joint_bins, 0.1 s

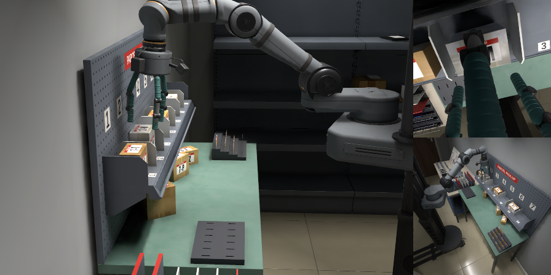R joints -23 -10 45 48 -30 97 -47, 619 328 311, 9 5 -99, 76 -64 3, 89. Torso joints 827. Camera -175 1602 706, 42 -86 -29, -90 -43 -1

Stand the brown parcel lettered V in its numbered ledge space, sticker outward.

133 131 122 138 142 133 136 144 128
